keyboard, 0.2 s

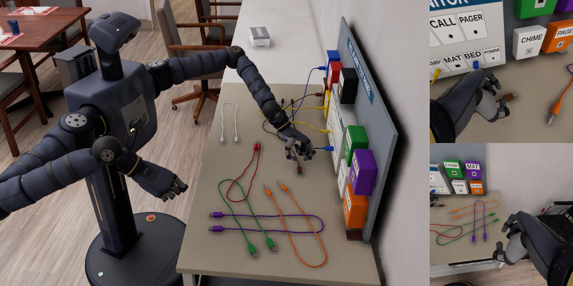R -141 717 822, 26 86 43, 85 0 -53, 14, tips 18 26 107, 18 67 108, 6 43 75, -10 40 67, -21 39 59. L 284 905 1164, -3 86 -51, -100 0 6, 14, tips 17 -27 107, 17 -67 108, 6 -43 74, -10 -40 66, -22 -39 60. Base. Camera 941, -2 57 82, 100 4 0

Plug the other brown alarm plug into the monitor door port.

L> f4 s2 x1
